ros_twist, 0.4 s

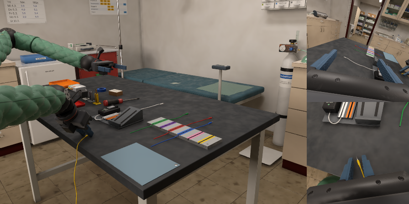R 580 170 16, 15 59 -79, 97 -24 0, 23. L 574 623 172, 89 -44 -7, -44 -90 5, 110. Camera 959 -648 391, -15 94 -29, 99 15 -3

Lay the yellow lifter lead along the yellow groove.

right_twist: {linear: {x: 0.001, y: -0.001, z: 0.003}, angular: {x: 0.01, y: -0.01, z: 0.00}}
right_gripper: {position: 0.000}
left_twist: {linear: {x: 0.002, y: -0.001, z: 0.000}, angular: {x: 0.00, y: 0.00, z: 0.00}}
left_gripper: {position: 0.110}
